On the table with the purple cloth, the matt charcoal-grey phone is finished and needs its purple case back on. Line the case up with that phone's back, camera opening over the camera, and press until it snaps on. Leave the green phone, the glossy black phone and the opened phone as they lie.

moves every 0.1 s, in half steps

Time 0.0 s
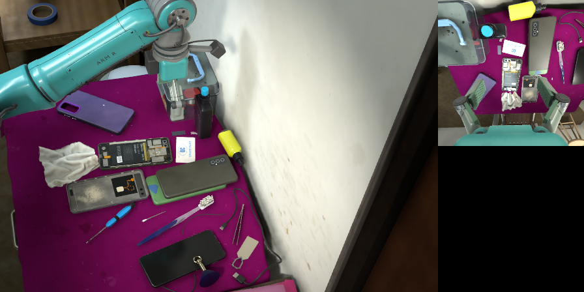C549 R490722473500600500530500405096

R497498499
R494502502500494500500
R487506504500484500500
R472516511500468500500
R459530515500452500500
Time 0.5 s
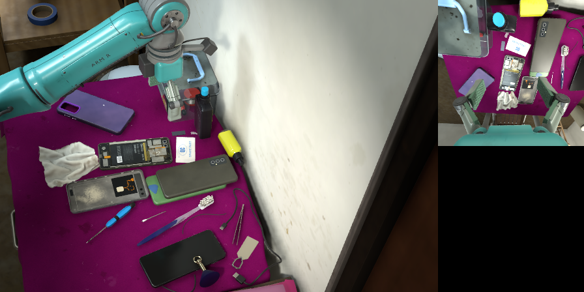C549 R486725475500600500547500412096

R450538520500442500500
R447538523500436500500
R445536524500434500500
R445534524500434500500
R447530523498434501500
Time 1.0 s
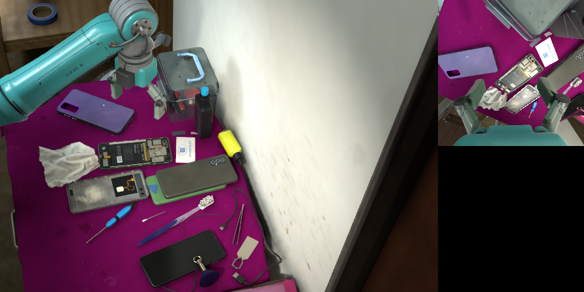C549 R471736481500600500589499455096

R448524523498432501500
R449520525501432502500
R452518526501434502500
R454516525500434500500
R455516525500434500500
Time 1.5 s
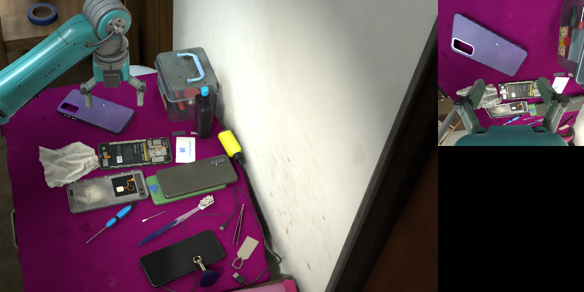C549 R458742488500600499598500519096

R459510524500434500500
R463508522500434500500
R467504523500434500500
R471502522500434500500
R474506519500436500500
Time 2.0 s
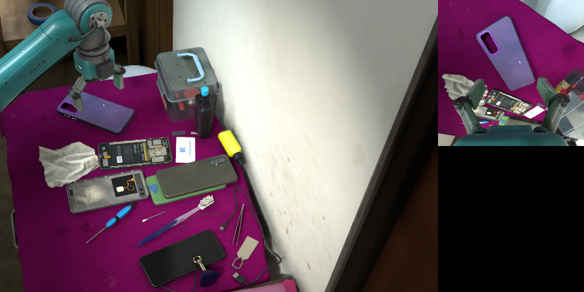C549 R449744495501600499568500573096

R478514517500438500500
R483514514500450500500
R490512507500466500500
R495506504500482500500
hold
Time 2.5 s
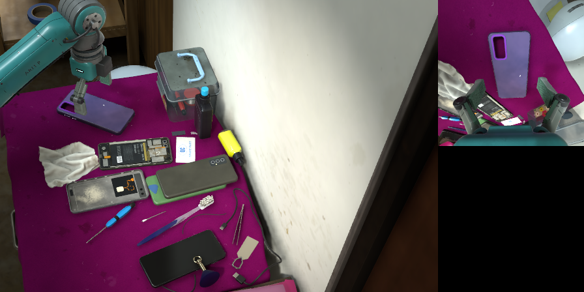C549 R446748497501600499539500592096

R499498498500498500500
R499498498
hold
R497506499
R497520499501502497500
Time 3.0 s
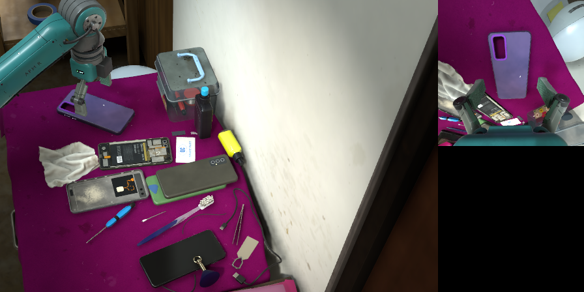C549 R446749497501600499539500592096

R499532498
R499538498
R499532498
R497520499
R497508499
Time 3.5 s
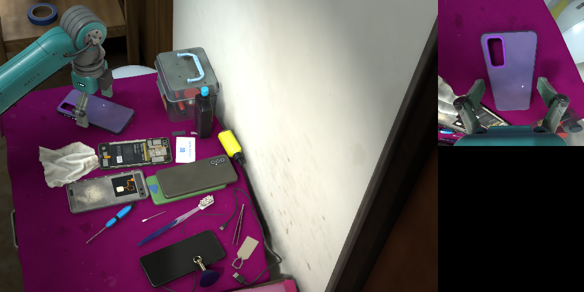C549 R446758497502600499539500592096

R500502500500498500500
hold
R499496498500500500471
hold
hold
hold
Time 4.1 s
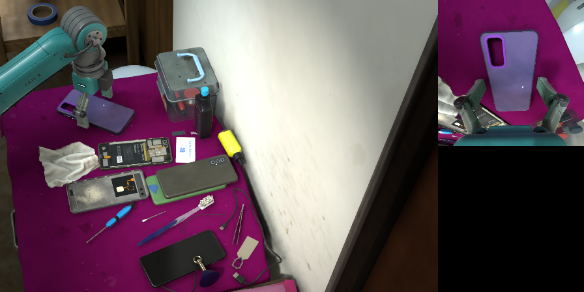C549 R446758497502600499539500592092

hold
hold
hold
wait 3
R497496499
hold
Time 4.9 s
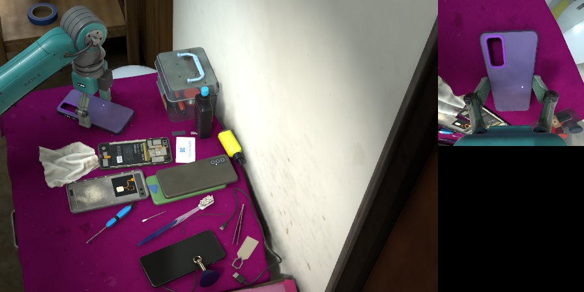C549 R446758497502600499539500592079

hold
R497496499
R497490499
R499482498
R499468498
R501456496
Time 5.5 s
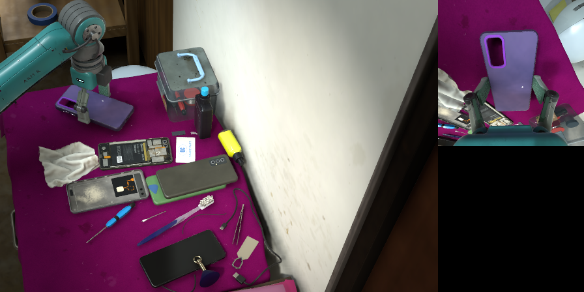C549 R446753497502600499539500592080

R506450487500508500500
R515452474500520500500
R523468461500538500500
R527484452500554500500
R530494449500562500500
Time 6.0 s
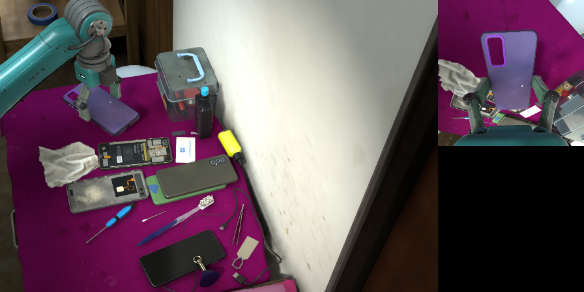C549 R452745488502600499567499574081

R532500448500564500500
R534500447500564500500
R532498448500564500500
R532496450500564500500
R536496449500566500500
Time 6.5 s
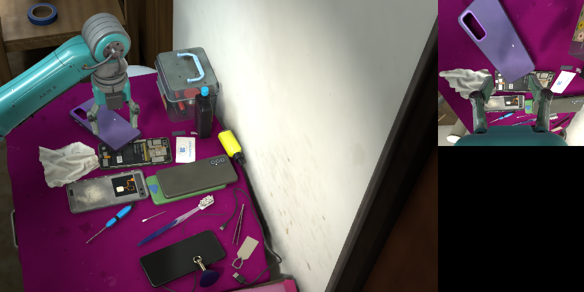C549 R461745474501600499598500521067

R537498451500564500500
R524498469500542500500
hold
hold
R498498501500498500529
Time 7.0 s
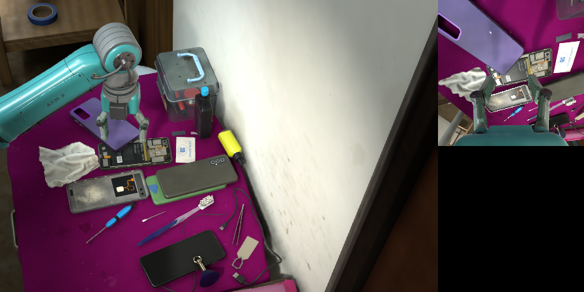C549 R466745469500600499600500496067

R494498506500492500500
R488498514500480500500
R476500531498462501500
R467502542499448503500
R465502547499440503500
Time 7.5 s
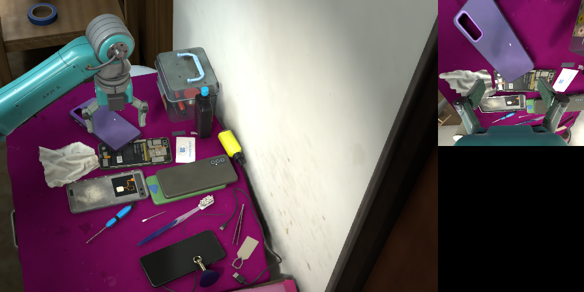C549 R460746476499600498596501528096

R463504549498438501500
R467502546498438501500
R472502538498442501500
R479500528498458501500
R487500517498474501500
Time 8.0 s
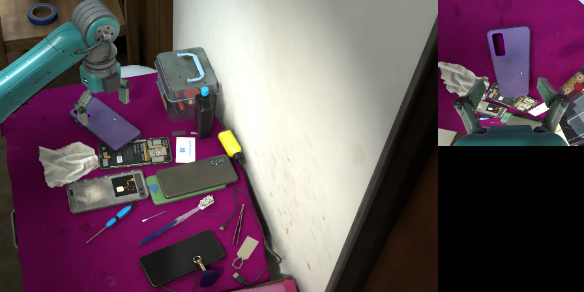C549 R453747487500600495571503571096

R494498506500488500500
hold
hold
hold
R500510500
R500526500
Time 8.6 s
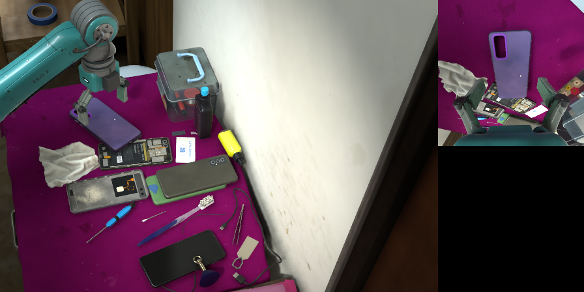C549 R453747487501600495568503573096

R497536499
R497536499502498499500
R497528499
R499516498
R500506500
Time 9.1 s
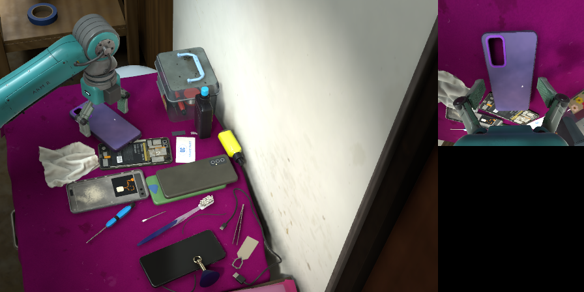C549 R453757487500600496568503574096

hold
hold
R497496499500500500471
hold
hold
hold
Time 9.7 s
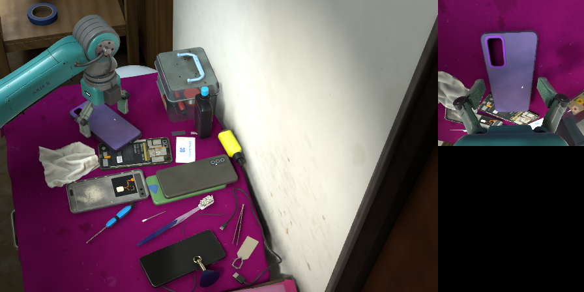C549 R453757487500600496568503574095

hold
hold
hold
hold
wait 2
R499492498
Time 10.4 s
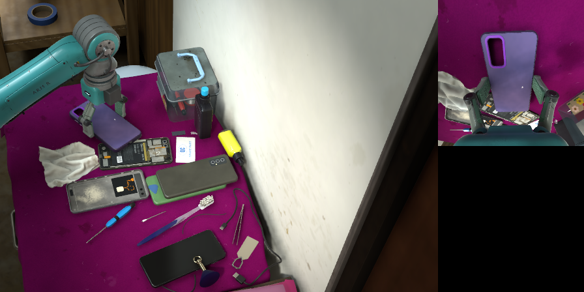C549 R453757487500600496568503574079

R499484498499502498500
R499472498
R499462498
R505458490500508500500
R511462482500520500500
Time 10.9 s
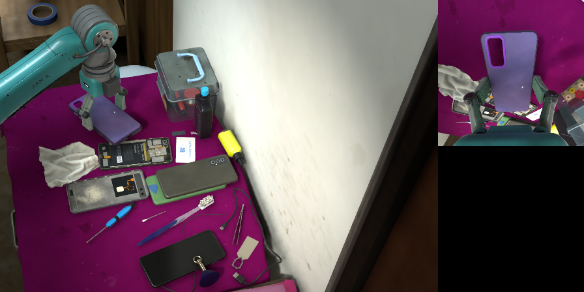C549 R453750486501600496570502571079

R520474471501536502500
R528488462501550502500
R532494456500558500500
R532492456501560497500
R534490456501562497500
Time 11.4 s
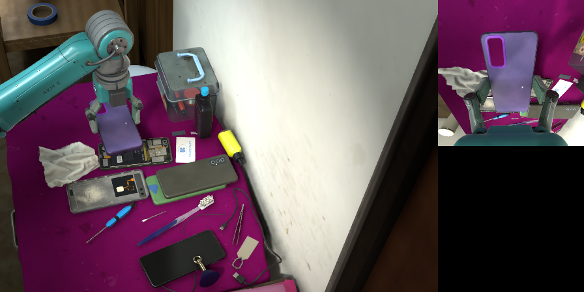C549 R461746476499600497595502532079

R535490457502562499500
R535490457502562499500
R535490457501562497500
R537494459499560498500
R540498460499560498500
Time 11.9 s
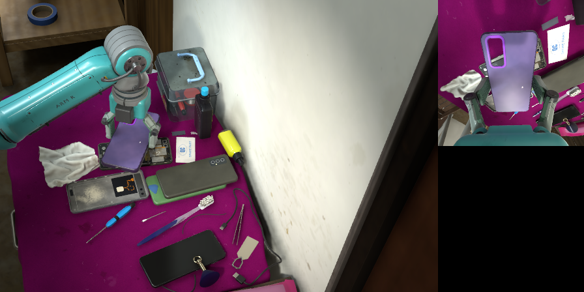C549 R472745465498600499596501473079

R540498462501562497500
R542498466501562497500
R544498467499562498500
R545498471499562498500
R540498475501560497500
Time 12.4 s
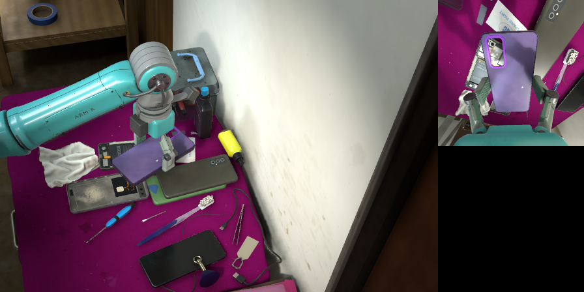C549 R484745456499600499564500423079

R536498482501554496500
R525500488499540498500
R517498493499526498500
R508496498499512498500
hold
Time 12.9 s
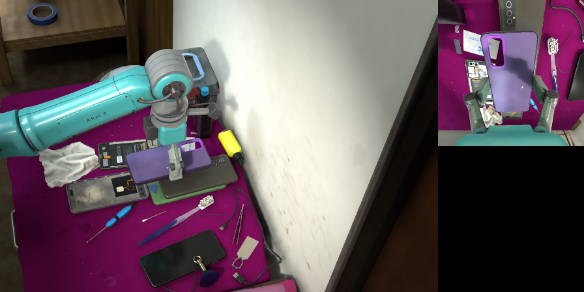C549 R491745453500600500535499406079

hold
R497498499
R499498498
R512500498
R527504498502500499500
R544508499
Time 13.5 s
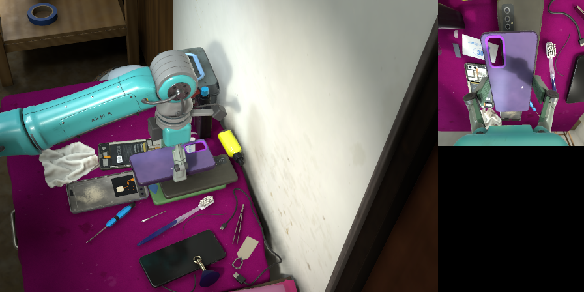C549 R494746452500600500535500406079

R554514498
R551518496
R539522496
R520520498
R506514500
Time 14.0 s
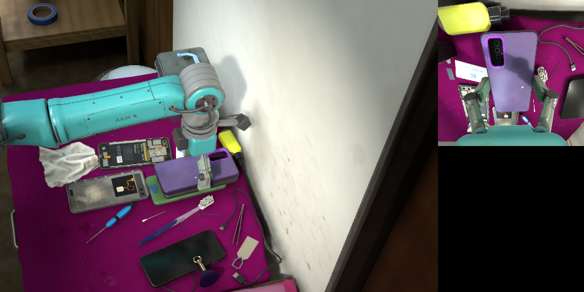C549 R505752452500600500535500406079

R500510500
R498508501
R497508499
R497508499
hold
